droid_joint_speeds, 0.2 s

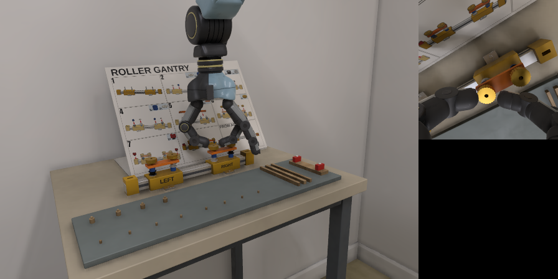R joints 17 61 -29 76 32 51 121, 738 -443 69, -1 -1 -100, -99 -11 1, 22, tips 0 -24 158, 30 100 174, 0 21 160, -30 97 175. Torso joints 620. Camera 618 261 272, 18 -95 -26, -98 -17 -5

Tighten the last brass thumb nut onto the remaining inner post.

[0.22, -0.10, 0.40, 0.01, -0.39, -0.12, -1.57, 0.85, 0.000, 0.001, -0.005, 0.000, 0.064, -0.040, 0.000, 0.000, 0.000, 0.000, 0.067, -0.045, 0.000]
